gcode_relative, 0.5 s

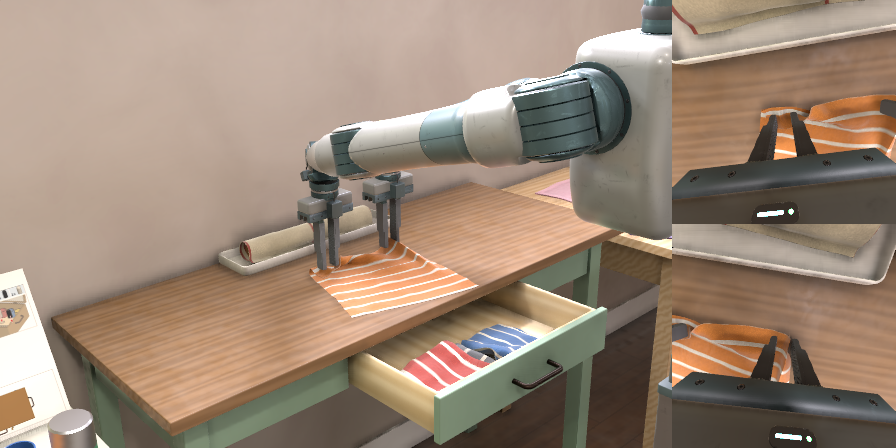R 780 -91 888, -1 0 -100, -1 -100 0, 26. L 782 106 889, 0 0 -100, -1 -100 0, 26. Base. Camera -589 1182 1622, 73 -59 -34, -64 -77 -4

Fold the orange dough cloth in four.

T1 G91 G1 X-1.0 Y-0.1 Z18.0 A0.3 B-0.4 C-0.1 S42.4
T2 G91 G1 X-1.4 Y0.8 Z17.7 A-0.4 B-0.2 C0.1 S41.8
